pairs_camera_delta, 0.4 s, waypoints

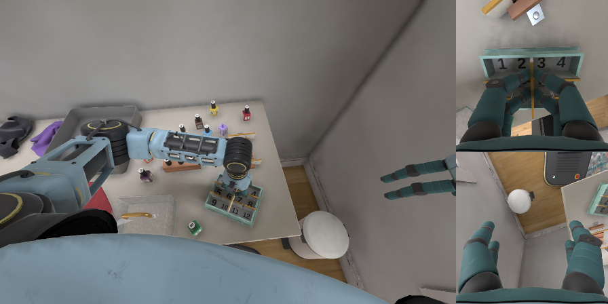R 396 83 352, 2 53 85, -97 -19 14, 112, tips 19 -66 131, 19 66 131, -19 66 131, -19 -66 131. L 29 125 612, 2 53 85, 91 33 -23, 0, tips 19 6 130, 19 -7 130, -19 -6 130, -19 7 130. Base. Camera 646, -2 -53 -85

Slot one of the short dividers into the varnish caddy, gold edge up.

R: position x=+0 y=+0 z=+0 rotation rx=+0.1 ry=-0.1 rz=-0.1 thumb thumb_x=+0 thumb_y=+0 thumb_z=+0 index index_x=+0 index_y=+0 index_z=+0 middle middle_x=+0 middle_y=+0 middle_z=+0 ring ring_x=+0 ring_y=+0 ring_z=+0 | L: position x=+0 y=+2 z=+4 rotation rx=+0.2 ry=+0.1 rz=-0.1 thumb thumb_x=+0 thumb_y=-26 thumb_z=-17 index index_x=+0 index_y=+39 index_z=-33 middle middle_x=+0 middle_y=+39 middle_z=-35 ring ring_x=+0 ring_y=-38 ring_z=-33 | base forward=+0 left=+0 turn_left=+0.0
